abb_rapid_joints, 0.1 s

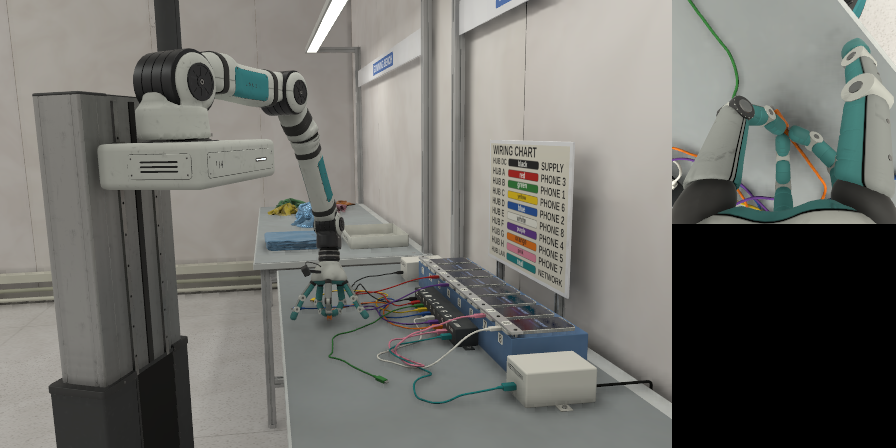R joints -78 84 71 -12 43 -16, 199 474 873, 7 -32 -95, -22 92 -33, 9, tips 0 -11 130, 94 -31 143, 9 9 132, -9 10 132, -97 -32 142. Torso joints 994. Base. Camera 634 -951 1366, -27 95 -16, 96 27 -3
MoveAbsJ [-77.7,83.7,70.9,-11.7,43.1,-15.9], vmax, fine, tool0;
g_MoveTo 8.7;
Set_thumb [0.0,-10.8,130.0];
Set_index [93.8,-30.6,143.1];
Set_middle [9.2,9.5,131.9];
Set_ring [-8.8,9.6,132.1];
Set_little [-97.3,-31.8,141.7];
Set_torso [994.4];
Set_base [0.0,0.0,0.0];

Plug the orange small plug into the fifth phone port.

MoveAbsJ [-78.1,78.4,76.1,-15.1,44.2,-18.2], vmax, fine, tool0;
g_MoveTo 4.9;
Set_thumb [0.0,-10.3,130.5];
Set_index [94.6,-31.1,142.4];
Set_middle [5.9,8.6,130.1];
Set_ring [-7.1,9.7,130.9];
Set_little [-101.8,-33.3,138.0];
Set_base [0.1,0.1,0.0];
